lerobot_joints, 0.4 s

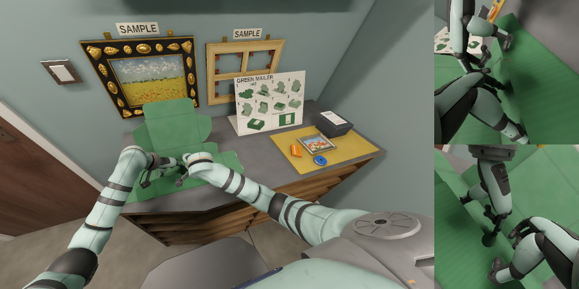R joints 30 14 -39 109 31 -100 71, 460 -27 39, 13 3 -99, 97 18 13, 29, tips 16 11 90, 13 67 92, 5 36 62. L joints 34 14 -23 91 71 -90 -19, 487 45 11, 19 3 -98, -23 97 -1, 60, tips 9 10 103, 12 -88 104, 6 -37 63. Torso joints 296. Base. Head -18 44. Camera 97 -25 565, 64 -22 -74, -31 -95 2
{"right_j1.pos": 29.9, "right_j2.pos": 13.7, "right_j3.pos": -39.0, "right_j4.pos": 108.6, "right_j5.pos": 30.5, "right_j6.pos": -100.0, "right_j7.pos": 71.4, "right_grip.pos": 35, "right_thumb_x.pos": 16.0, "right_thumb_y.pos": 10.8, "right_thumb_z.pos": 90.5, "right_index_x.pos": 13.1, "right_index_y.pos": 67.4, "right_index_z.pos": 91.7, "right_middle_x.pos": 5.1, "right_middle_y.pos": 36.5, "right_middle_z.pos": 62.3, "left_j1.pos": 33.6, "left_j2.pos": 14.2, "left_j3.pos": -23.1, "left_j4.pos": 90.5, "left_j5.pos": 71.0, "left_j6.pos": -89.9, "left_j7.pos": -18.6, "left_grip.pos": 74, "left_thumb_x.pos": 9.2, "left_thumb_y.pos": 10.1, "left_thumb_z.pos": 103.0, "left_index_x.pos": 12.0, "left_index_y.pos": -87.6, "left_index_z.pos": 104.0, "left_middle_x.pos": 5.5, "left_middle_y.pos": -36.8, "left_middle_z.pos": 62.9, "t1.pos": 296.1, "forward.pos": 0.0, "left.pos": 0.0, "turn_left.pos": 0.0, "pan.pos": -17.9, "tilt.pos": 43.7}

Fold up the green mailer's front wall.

{"right_j1.pos": 30.1, "right_j2.pos": 14.7, "right_j3.pos": -39.8, "right_j4.pos": 106.8, "right_j5.pos": 29.0, "right_j6.pos": -96.5, "right_j7.pos": 70.8, "right_grip.pos": 34, "right_thumb_x.pos": 8.1, "right_thumb_y.pos": 12.5, "right_thumb_z.pos": 89.6, "right_index_x.pos": 13.1, "right_index_y.pos": 67.4, "right_index_z.pos": 91.7, "right_middle_x.pos": 5.9, "right_middle_y.pos": 36.4, "right_middle_z.pos": 62.4, "left_j1.pos": 33.2, "left_j2.pos": 13.9, "left_j3.pos": -23.1, "left_j4.pos": 88.1, "left_j5.pos": 70.7, "left_j6.pos": -88.4, "left_j7.pos": -20.7, "left_grip.pos": 56, "left_thumb_x.pos": 20.8, "left_thumb_y.pos": -1.0, "left_thumb_z.pos": 106.0, "left_index_x.pos": 17.5, "left_index_y.pos": -73.9, "left_index_z.pos": 107.3, "left_middle_x.pos": 5.2, "left_middle_y.pos": -37.0, "left_middle_z.pos": 63.1, "t1.pos": 294.5, "forward.pos": 0.0, "left.pos": 0.0, "turn_left.pos": 0.0, "pan.pos": -17.9, "tilt.pos": 43.7}
